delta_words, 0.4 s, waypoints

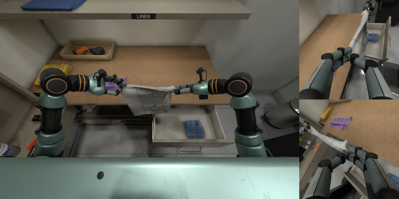R 133 439 322, -70 63 35, 70 47 54, 0, tips 0 -6 145, 12 4 147, -12 0 145. L -123 401 322, 70 59 40, 31 26 -91, 0, tips 0 -1 142, 12 -1 145, -12 -2 144. Base. Head 0 58. Camera 1452, 0 85 53, 100 0 0

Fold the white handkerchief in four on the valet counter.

R right 0 tipaway 0 open 1t500522487i500479488m500486492 L right 0t500484490i500517491m500514492 E500499
